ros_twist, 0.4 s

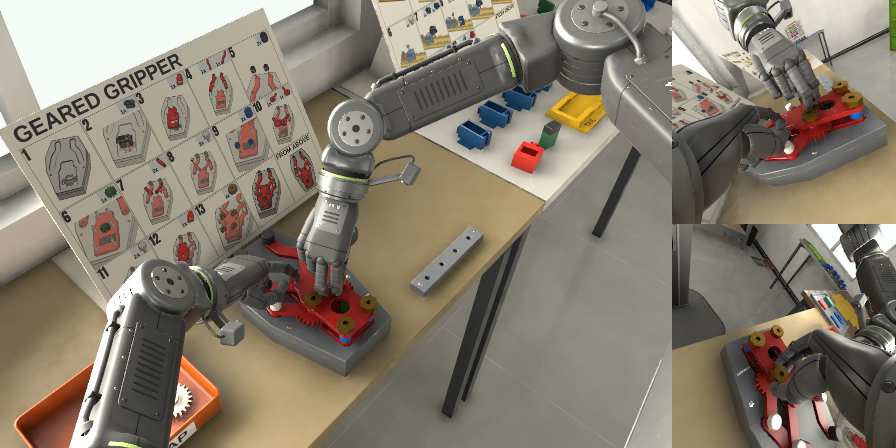R 490 -94 76, 0 -2 -100, -27 96 -2, 19, tips 12 23 104, 20 55 106, 5 55 105, -8 33 53, -19 33 48. L 539 -17 56, -21 -27 -94, -21 95 -23, 0, tips 28 -65 79, 23 -90 102, 5 -34 54, -8 -31 50, -19 -31 46. Base. Camera 200 316 701, 40 -56 -72, -80 -59 1

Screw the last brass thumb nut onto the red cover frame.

right_twist: {linear: {x: 0.000, y: 0.003, z: 0.001}, angular: {x: 0.00, y: -0.01, z: -1.41}}
right_gripper: {position: 0.004}
right_thumb: {thumb_x: 0.000, thumb_y: -0.009, thumb_z: 0.004}
right_index: {index_x: 0.002, index_y: 0.004, index_z: 0.000}
right_middle: {middle_x: 0.001, middle_y: 0.005, middle_z: 0.002}
right_ring: {ring_x: 0.001, ring_y: 0.002, ring_z: 0.008}
right_little: {little_x: -0.001, little_y: 0.000, little_z: 0.009}
left_twist: {linear: {x: 0.001, y: 0.001, z: -0.001}, angular: {x: 0.00, y: 0.00, z: 0.00}}
left_gripper: {position: 0.000}
left_thumb: {thumb_x: 0.000, thumb_y: 0.000, thumb_z: 0.000}
left_index: {index_x: 0.007, index_y: -0.025, index_z: -0.006}
left_middle: {middle_x: 0.000, middle_y: 0.000, middle_z: 0.000}
left_ring: {ring_x: 0.000, ring_y: 0.000, ring_z: 0.000}
left_little: {little_x: 0.000, little_y: 0.000, little_z: 0.000}
cmd_vel: {linear: {x: 0.000, y: 0.000}, angular: {z: 0.000}}
